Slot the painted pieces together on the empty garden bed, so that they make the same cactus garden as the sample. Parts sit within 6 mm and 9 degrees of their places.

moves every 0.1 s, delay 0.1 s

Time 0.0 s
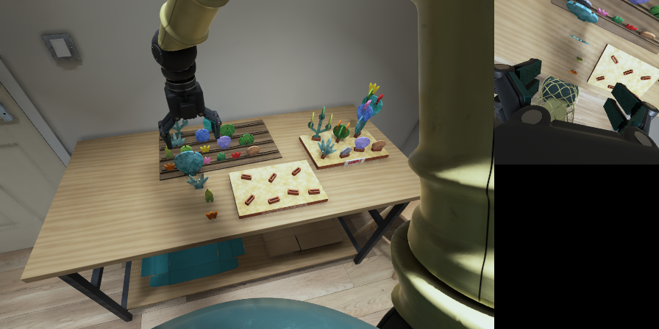C546 R461605373500600499594500533112e524465312

hold
B505500500
B516500500
B525500500
B525500500
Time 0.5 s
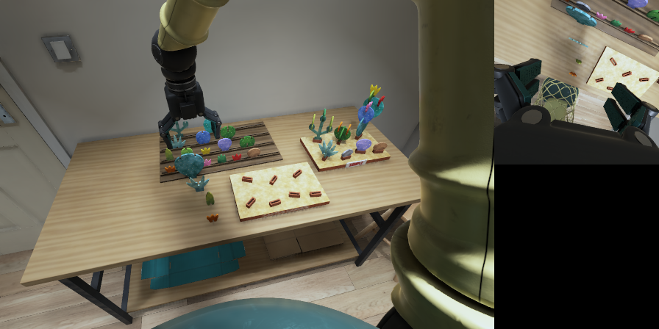C546 R461605373500600500594500533112e525465310

B515500500
hold
hold
hold
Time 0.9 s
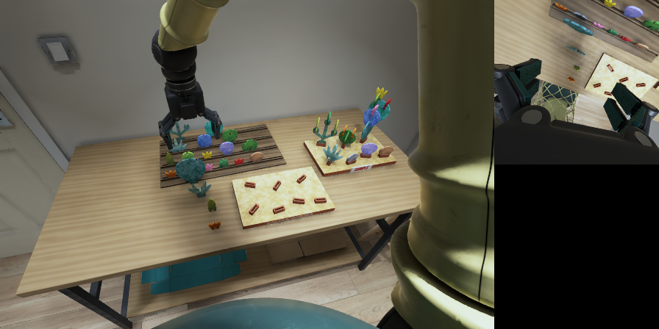C545 R461605374500600500594500533112e524466313

hold
hold
hold
hold
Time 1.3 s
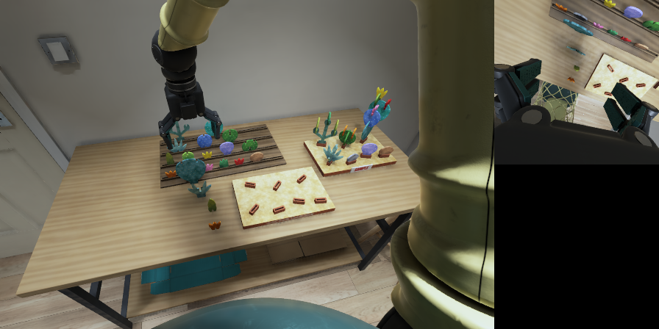C545 R461605374500600500594500533112e524466312

hold
hold
R498503502500499500500
R497505503500498500496
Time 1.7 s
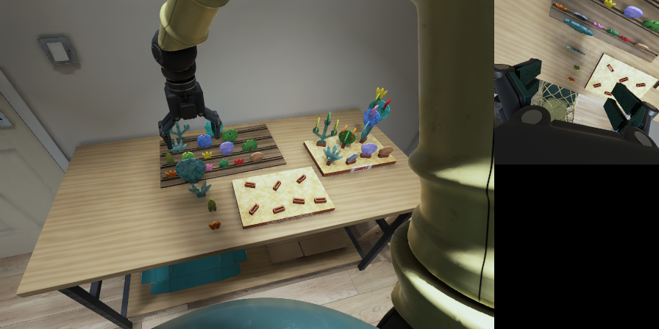C545 R460606374500600500594500534112e523466312

R495509507500493500500
R493513509500488500473
R492514510500484500500
R492514510500482500461
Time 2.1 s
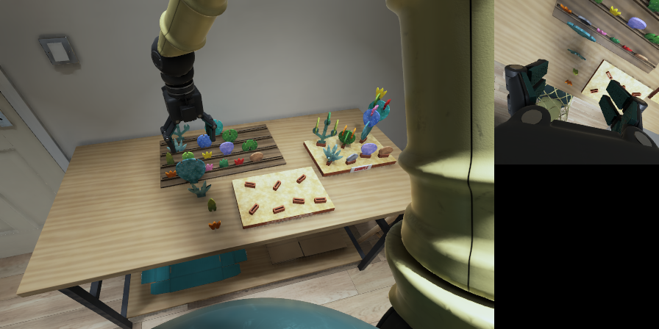C546 R458611377500600499587500549084e523470319

R493513509500481500500
R493512508500482500466
R493511508501482501500
R494511508501482501483
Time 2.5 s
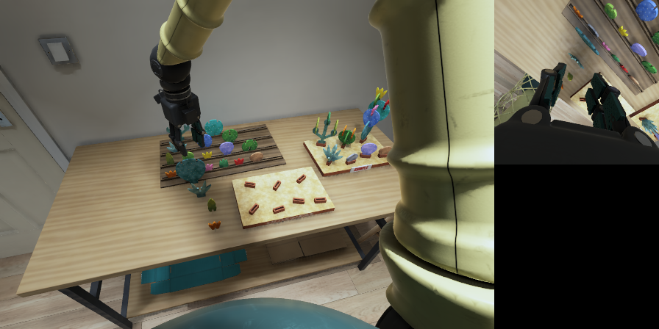C546 R455617382500600500568500574036e524476328

R494511507500482500500
R494511507500482500500
R494511508500483500500
R494511507500483500500
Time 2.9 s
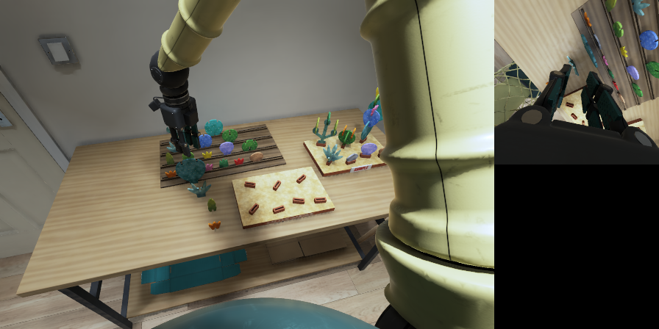C546 R452622385500600499546501589030e526482336

R494511507500482500500
R494511507500482500500e506516518
R494511508500482500500
R494512508501482501500
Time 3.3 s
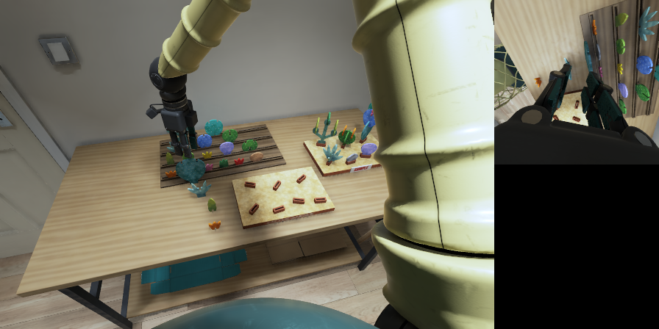C546 R449627389500600499519501598030e528489343

R494513507501483501500
R493512507500483500500
R493513509500482500500
R494515510500482500500
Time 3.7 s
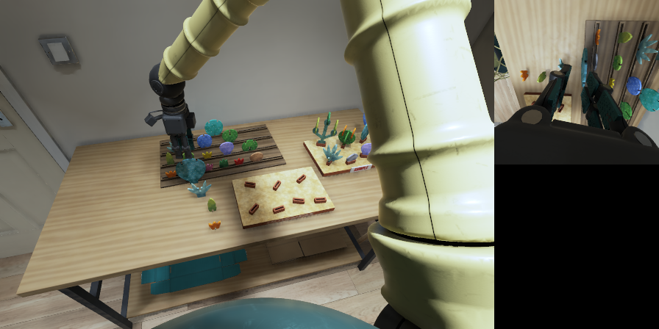C546 R447632392500600499495501600030e528496350

R494515507500485500500
R495512505500489500500
R497508503500494500500
R498505502
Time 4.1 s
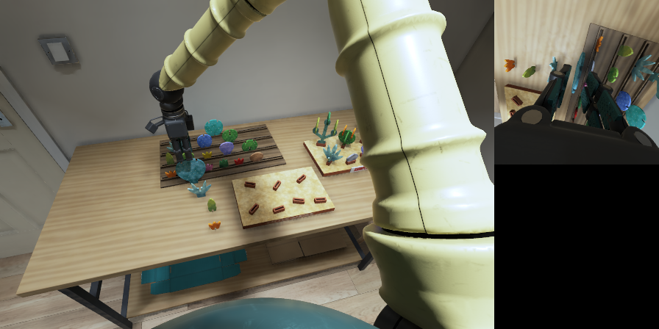C546 R445637395501600499478501598030e528502354

hold
hold
hold
hold
hold
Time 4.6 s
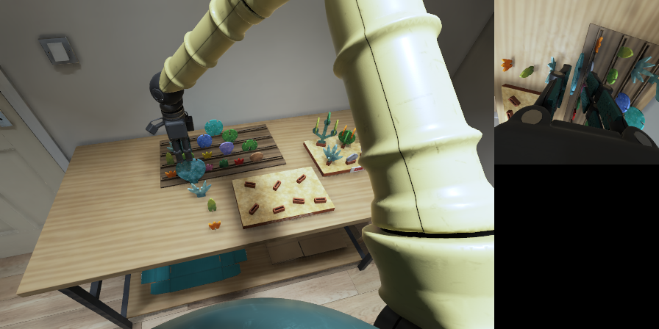C546 R445638395500600499478501598030e527502354

R505506501501500501500
R508513502
R506523501e499512508
R502531501
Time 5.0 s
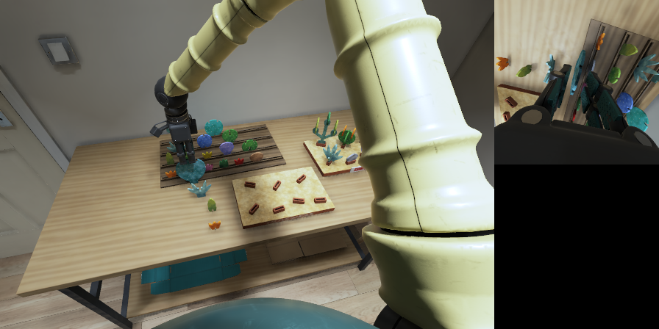C546 R447645395499600500478500598030e527505356

R500535500
R499533500
R501529499
R501524500
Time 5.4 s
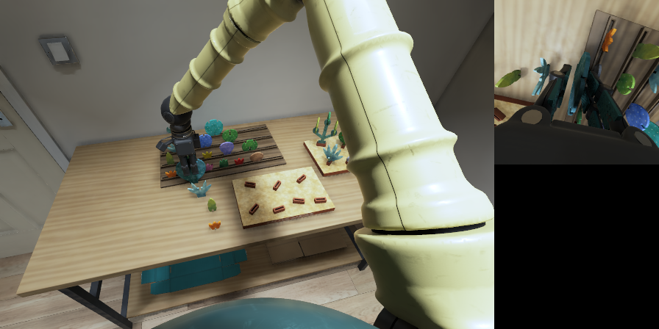C546 R447658395500600500478500598030e522513360

R500517500
R499510500
R500504499
hold
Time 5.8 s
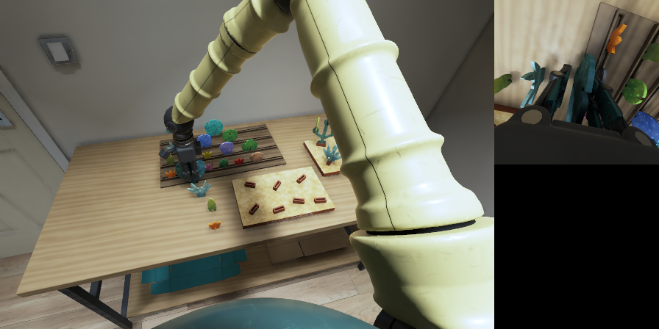C546 R447663395500600500478500598030e520516361

hold
R500500500500500500470
hold
hold
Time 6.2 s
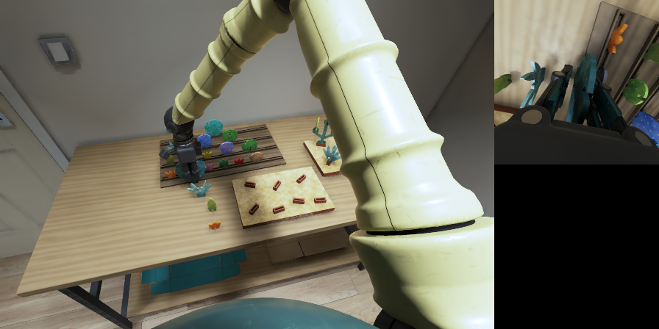C546 R447663395500600500478500598004e520516361

hold
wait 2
R500496499
R500491499
R503484500
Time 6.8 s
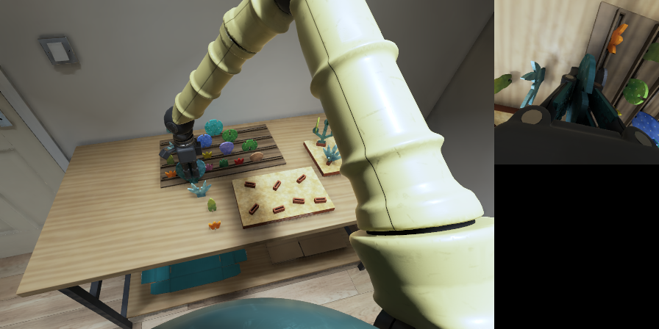C546 R447661395499600500478500598004e521514361

R508480500500499500500e515488497
R521478499500497500500e526485497
R535481498500495500500e536483496
R547485497500493500500e543485496
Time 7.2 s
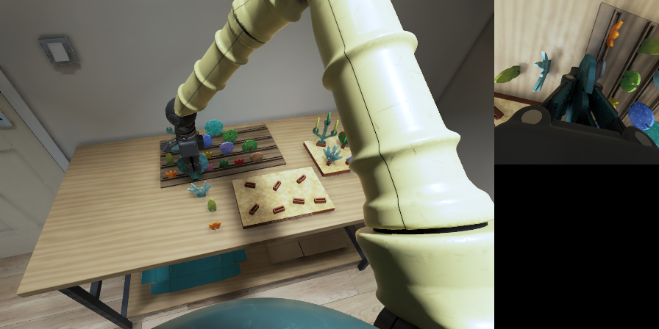C546 R454654395499600500475500597004e531508359

R554490497499492499500
R556494498499491499500
R557496498500490499500
R555497497500490500500e550495494
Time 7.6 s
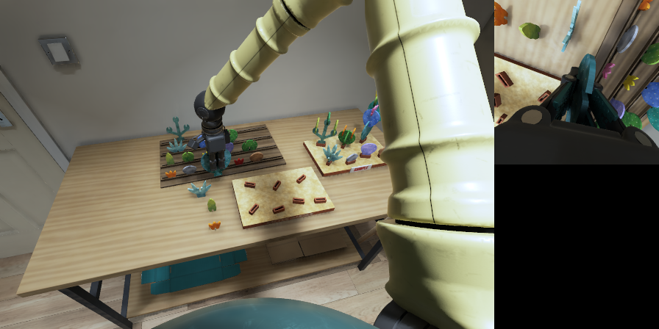C546 R477650394499600500463500593004e552503356

R554498497500491500500e550498493
R554499497500491499500e548500492
R553498497499491499500
R554498497499491499500
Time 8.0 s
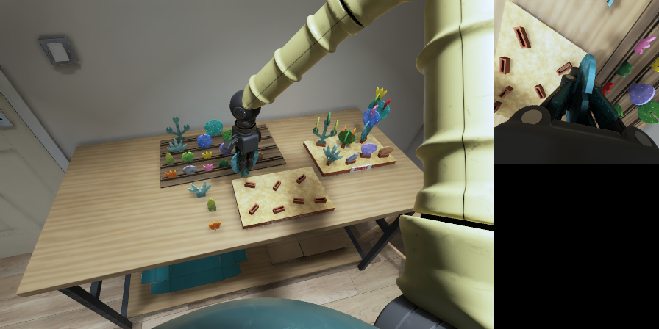C546 R501649392499600500450499586004e575502352

R556498497500490499500
R555499498500491499500e551503482
R553500497500492499500e549506482
R548501498500493499500e542506482
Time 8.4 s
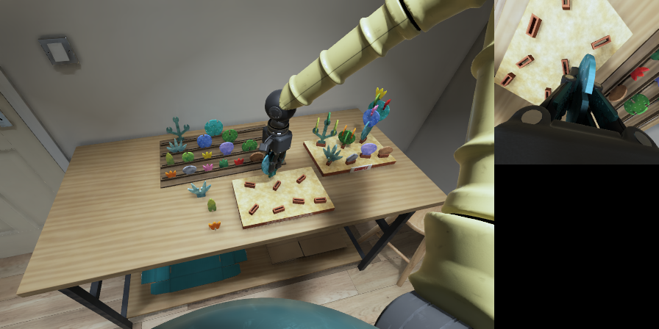C546 R528649391499600500437500578004e598504345

R540501498500495499500e534505484
R530502499500497499500
R520503499500498499500
R511504500
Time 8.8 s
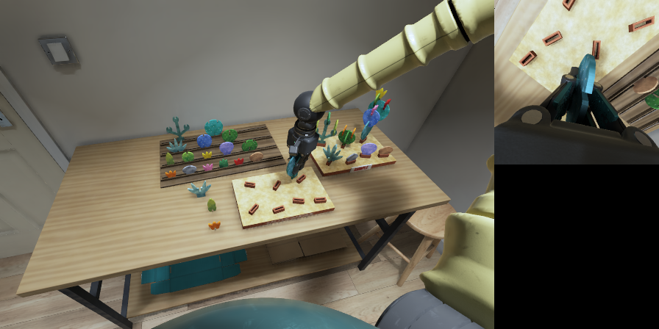C546 R542650390499600500433500574004e610506339

R504503500
hold
hold
hold
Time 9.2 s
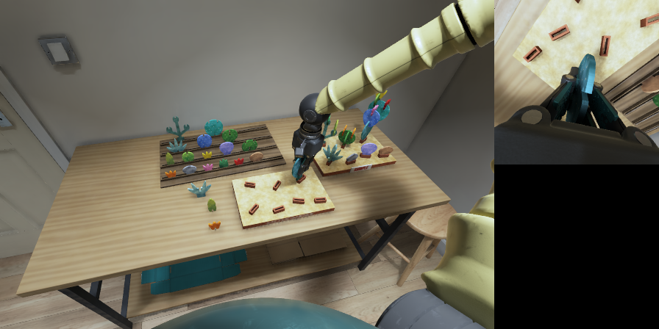C546 R544651390500600500432500574004e610506339

hold
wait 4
R505500505500499500500
R509501510
R509506509500499500500
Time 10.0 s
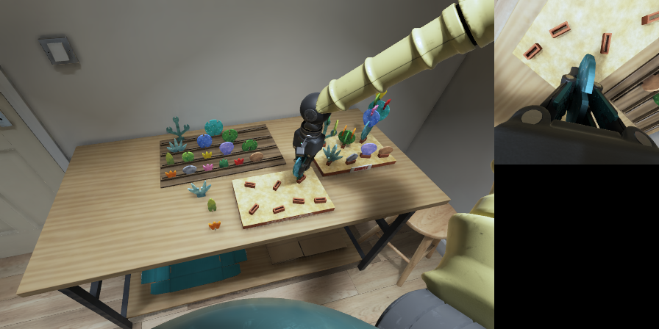C546 R546651393500600499432500573004e612508339

R506510506500499500500
R502509503
R500507500
hold
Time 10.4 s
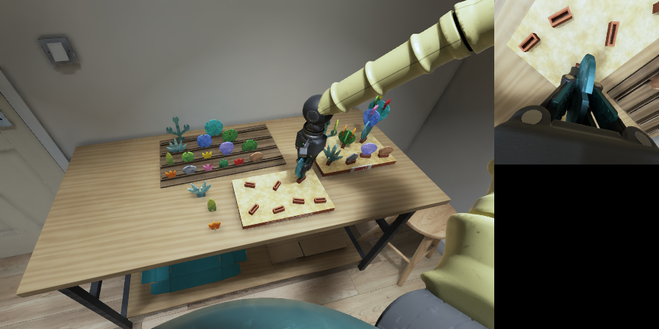C546 R547655394500600499431500573004e611510341

R500501500
hold
hold
R500505500
